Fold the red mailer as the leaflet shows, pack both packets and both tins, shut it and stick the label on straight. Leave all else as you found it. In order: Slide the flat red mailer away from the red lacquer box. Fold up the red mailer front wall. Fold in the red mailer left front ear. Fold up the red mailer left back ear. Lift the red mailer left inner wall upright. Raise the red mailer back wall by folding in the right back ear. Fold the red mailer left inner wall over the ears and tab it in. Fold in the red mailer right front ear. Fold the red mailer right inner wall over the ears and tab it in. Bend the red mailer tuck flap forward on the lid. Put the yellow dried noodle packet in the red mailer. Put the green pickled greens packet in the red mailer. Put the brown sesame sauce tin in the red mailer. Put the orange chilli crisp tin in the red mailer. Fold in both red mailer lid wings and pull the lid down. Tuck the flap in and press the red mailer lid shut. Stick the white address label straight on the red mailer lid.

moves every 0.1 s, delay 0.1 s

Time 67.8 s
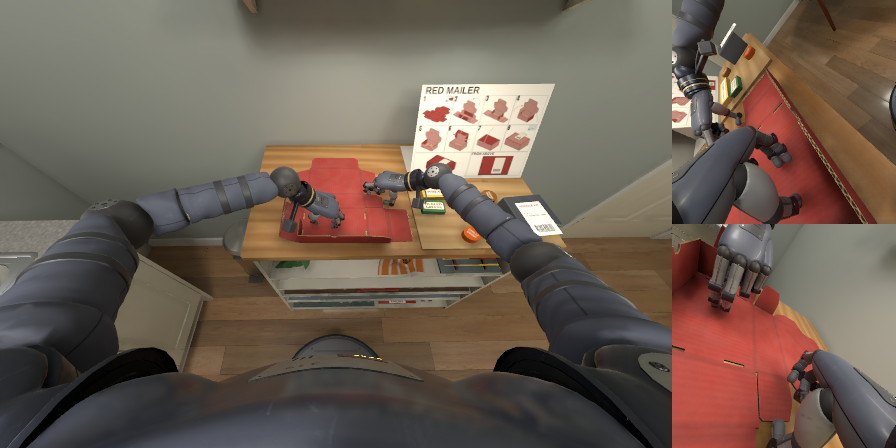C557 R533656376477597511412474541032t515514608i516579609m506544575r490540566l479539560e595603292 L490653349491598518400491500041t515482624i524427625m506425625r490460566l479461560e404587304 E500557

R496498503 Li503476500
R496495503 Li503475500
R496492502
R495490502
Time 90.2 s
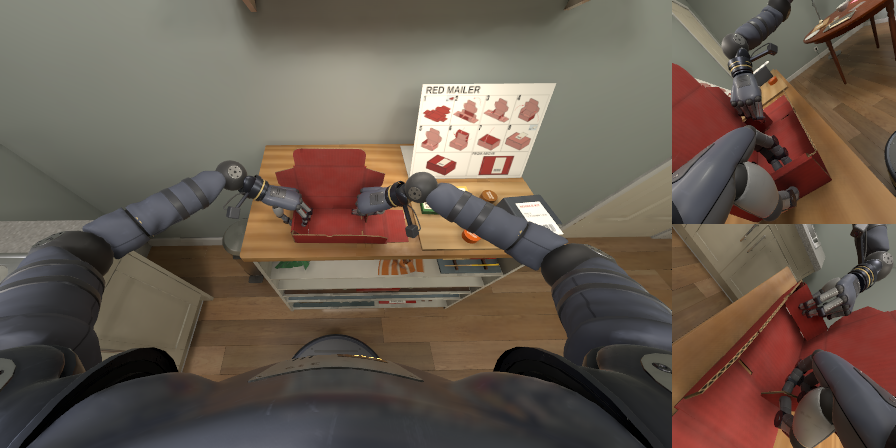C557 R523650355500593537400500500000t517542606i519556607m506545563r490543556l478542551e605598287 L470646345523597494403523500025t514473624i523434625m505433624r490459558l478459553e389591289 E500557

L499502501498501491500t502480494i499509498m500508497r500500497l501499498
L501505501t501487496i499509498m500508498r500500497
L502507500500500501500t500495499i500505499m500504499r500500497l501499498
L502508500500500502500t500498500i500502500m500501500l500499498
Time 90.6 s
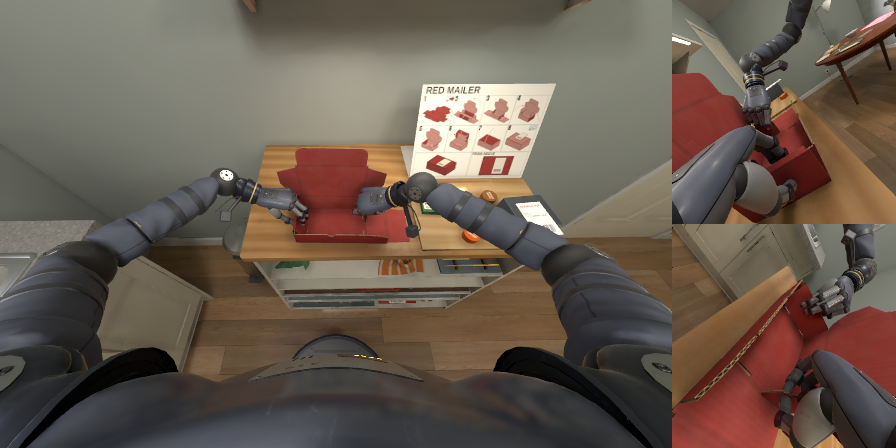C557 R523650355500593537400500500000t517542606i519556607m506545563r490543556l478542551e605598287 L469647345537592491407537500015t515465623i523435625m506434624r490460561l479460555e390595287 E500557

L502511500500500503500t500499500i500501500r500499497l500500498
L502513500500500505500t500501500i500501500m500499500l500499498
L502515500499500507500t499501500i500500499r500499500l500500499
L502518499498500508500m500499501r500500502l500500501
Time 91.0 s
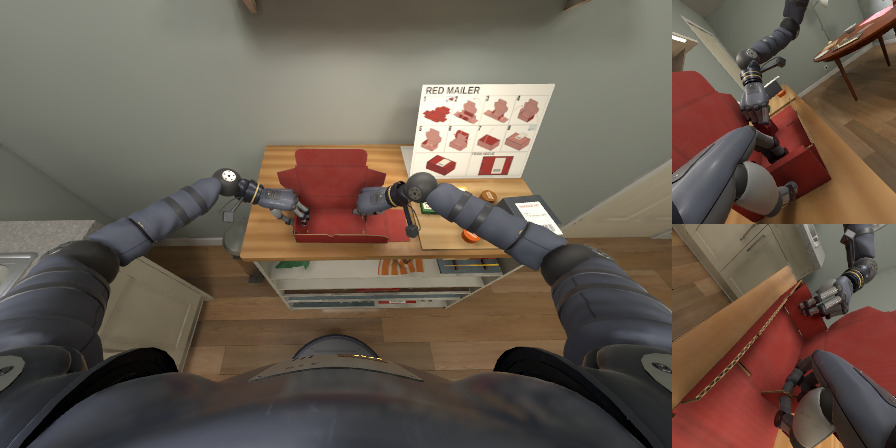C557 R523650356500593537400500500000t517542606i519556607m506545563r490543556l478542551e605598288 L470647346534594493406534500019t516468624i524434625m506434624r490459557l478459553e390594288 E500557

L502520499498500508500i500501500r500500504l501501503
L502523499497500509500i500501500r500501505l501501503
L502524499496500509500t500499500r500501506l501501503
Rt505522481i505479484 L501525499495500509500i500501500r500501507
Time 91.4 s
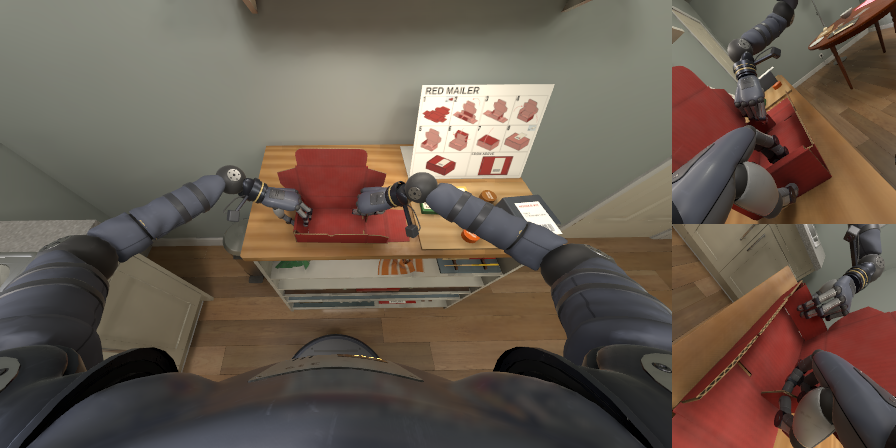C557 R523650356500593537400500500000t517542606i519556607m506545563r490543556l478542551e605598289 L470648347525597496403526500022t515469624i524433625m507432625r490458556l479460554e390593290 E500557

L501525498t500499500
L499525498494501504500t500499500r500501508l500500501
Lt500499500l500500502
hold
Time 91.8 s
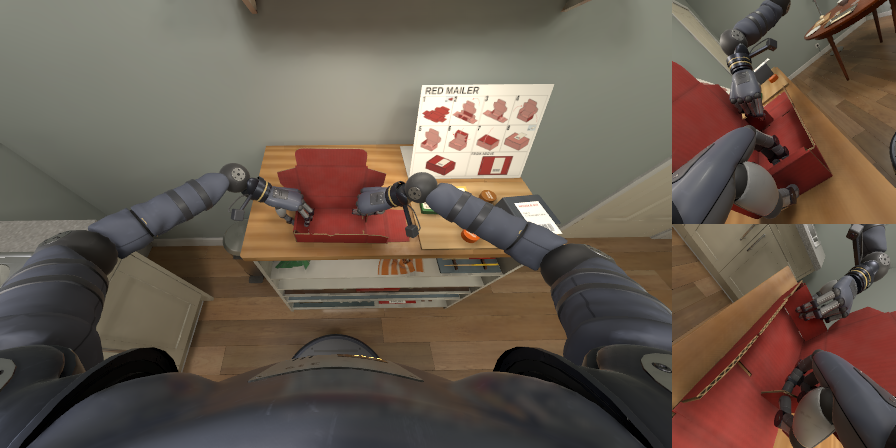C557 R523650356500593537400500500000t517542606i519556607m506545563r490543556l478542551e605598289 L471648347520598497402520499024t515471624i524432625m507432625r490459555l479460556e390591292 E500557

L499524498t500495499i499503499m500502499r500500509
L498520498493501507500t501482494i499509498m499508497r500500507l501500499
L497517497493501510500t503467486i498517495m499515494r500500506l501499498
L497515497494500511500t505459478i497522492m499520491r500499503
